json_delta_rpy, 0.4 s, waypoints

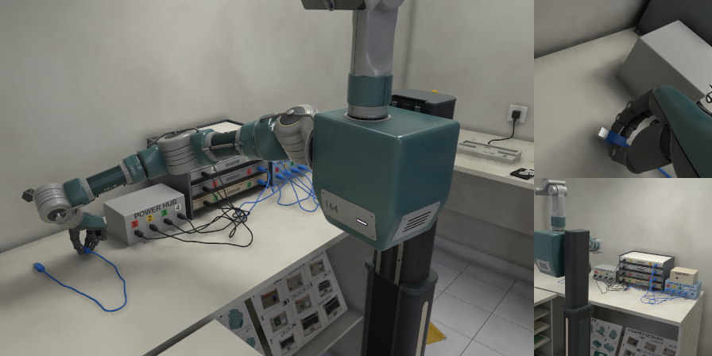R 454 -613 28, 9 -16 -98, -86 -51 0, 12, tips 15 31 125, 24 58 125, 7 58 126, -10 40 66, -22 39 59. Base. Camera 614 499 639, -52 -76 -38, -82 57 -1

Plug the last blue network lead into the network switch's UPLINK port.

{"arm": {"position": {"x": -3.6, "y": 56.2, "z": 74.3}, "rotation": {"roll": 0.4, "pitch": -0.3, "yaw": 2.0}, "grip": 0.00, "thumb": {"thumb_x": 3.4, "thumb_y": 32.7, "thumb_z": -13.6}, "index": {"index_x": -3.0, "index_y": -16.0, "index_z": -6.0}, "middle": {"middle_x": -1.3, "middle_y": -13.3, "middle_z": -8.2}, "ring": {"ring_x": 0.0, "ring_y": 0.0, "ring_z": -5.0}, "little": {"little_x": 1.0, "little_y": 0.0, "little_z": -3.0}}, "base": {"forward": 0.0, "left": -0.1, "turn_left": 0.0}}
